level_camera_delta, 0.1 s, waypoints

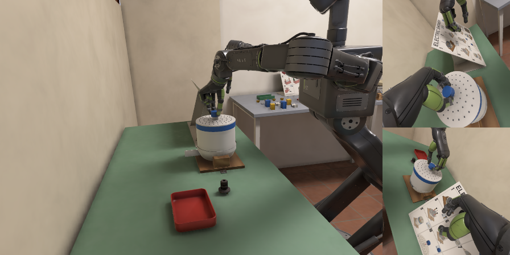R 140 226 1212, -1 100 0, -75 -1 -66, 32, tips 15 23 124, 24 70 126, 6 71 125, -10 41 66, -21 39 59. L 75 254 960, -1 100 0, 45 0 -89, 24, tips 15 -27 124, 24 -66 125, 6 -67 125, -10 -42 56, -22 -42 51. Base. Camera 457, -2 31 95, 100 7 0

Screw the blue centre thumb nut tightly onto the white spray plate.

R500500500500500500501t500500500m500500500r500500500l499500500 L500500500500544499486t500487496i499506498m499507497r500499500l501501500 B501500500
